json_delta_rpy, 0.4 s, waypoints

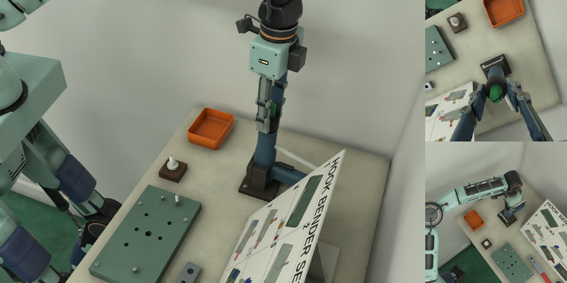R 600 97 202, 0 0 -100, 29 96 0, 42. Base. Camera 682 -602 791, -20 70 -69, 96 27 0

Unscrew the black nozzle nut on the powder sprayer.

{"arm": {"position": {"x": -0.1, "y": -0.2, "z": 0.1}, "rotation": {"roll": 0.0, "pitch": 0.0, "yaw": 14.5}, "grip": 0.22}}
